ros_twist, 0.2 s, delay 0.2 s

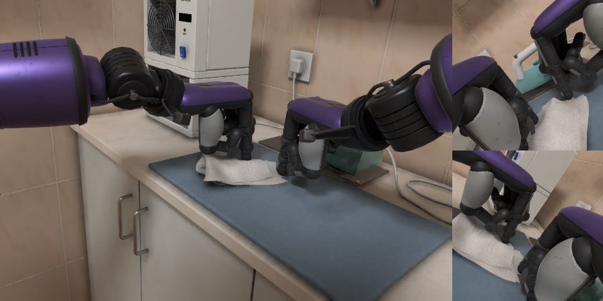R 931 -350 872, 37 21 -90, 87 25 42, 0, tips 37 77 141, 30 87 219, 11 76 130, -17 70 116, -39 68 105. L 986 -254 876, 30 -37 -88, -65 59 -47, 0, tips 37 -77 141, 30 -83 218, 10 -76 130, -18 -70 115, -39 -68 104. Camera 169 -255 1204, 93 5 -37, 8 -99 7

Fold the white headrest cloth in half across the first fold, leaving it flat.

right_twist: {linear: {x: -0.030, y: -0.024, z: -0.006}, angular: {x: 0.00, y: 0.00, z: 0.00}}
right_gripper: {position: 0.000}
right_thumb: {thumb_x: 0.000, thumb_y: 0.000, thumb_z: 0.000}
right_index: {index_x: -0.005, index_y: -0.002, index_z: -0.001}
right_middle: {middle_x: 0.000, middle_y: 0.000, middle_z: 0.000}
right_ring: {ring_x: 0.000, ring_y: 0.000, ring_z: 0.000}
right_little: {little_x: 0.000, little_y: 0.000, little_z: 0.000}
left_twist: {linear: {x: 0.000, y: 0.000, z: 0.000}, angular: {x: 0.00, y: 0.00, z: 0.00}}
left_gripper: {position: 0.000}
left_thumb: {thumb_x: 0.000, thumb_y: 0.000, thumb_z: 0.000}
left_index: {index_x: 0.000, index_y: 0.000, index_z: 0.000}
left_middle: {middle_x: 0.000, middle_y: 0.000, middle_z: 0.000}
left_ring: {ring_x: 0.000, ring_y: 0.000, ring_z: 0.000}
left_little: {little_x: 0.000, little_y: 0.000, little_z: 0.000}
